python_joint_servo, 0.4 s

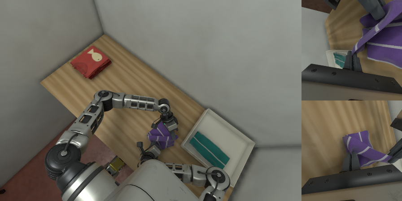R joints 71 8 -118 125 -158 93 47, 301 24 830, 59 16 -79, 80 -20 56, 4. L joints 57 27 -73 88 -77 65 -161, 399 -36 877, -27 -68 -68, 36 58 -73, 3. Torso joints 418. Base. Camera 224 61 1653, 31 16 -94, 63 -77 8
right.servo_j([1.237, 0.135, -2.057, 2.183, -2.766, 1.620, 0.828])
right.gripper.move(0.004)
left.servo_j([1.004, 0.464, -1.277, 1.537, -1.345, 1.129, -2.819])
left.gripper.move(0.003)
torso.move(0.418)
base.move(0.000, 0.000, 0.000)

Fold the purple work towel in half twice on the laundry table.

right.servo_j([1.235, 0.134, -2.059, 2.181, -2.768, 1.619, 0.829])
right.gripper.move(0.000)
left.servo_j([0.997, 0.458, -1.278, 1.516, -1.347, 1.123, -2.831])
left.gripper.move(0.005)
